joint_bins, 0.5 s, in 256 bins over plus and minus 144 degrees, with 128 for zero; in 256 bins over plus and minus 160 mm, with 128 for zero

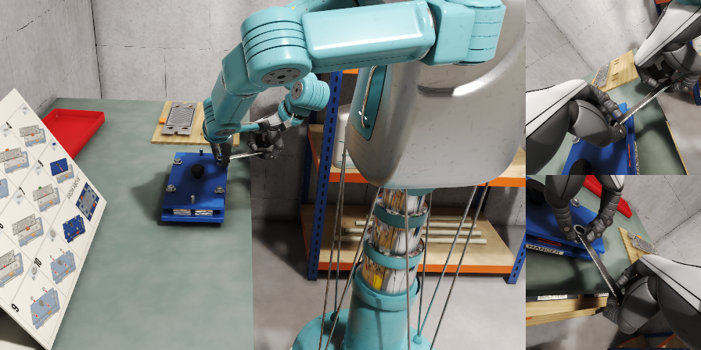R joints 67 17 -111 117 34 -111 148, 329 -96 43, 0 0 -100, 76 -66 0, 0, tips 17 40 106, 20 50 107, 7 45 63. L joints 93 15 -132 89 0 4 99, 427 -38 72, -11 -22 -97, -35 92 -17, 13, tips 16 -34 124, 24 -63 125, 7 -63 125. Torso joints 375. Base. Camera 399 1045 635, -5 -87 -49, -100 3 5

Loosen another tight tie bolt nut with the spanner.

128 128 128 128 128 128 128 0 128 126 128 128 130 128 128 126 133 128 128 128 128 128 128 128 45 128 136 130 129 122 129 128 122 130 128 128 128 128
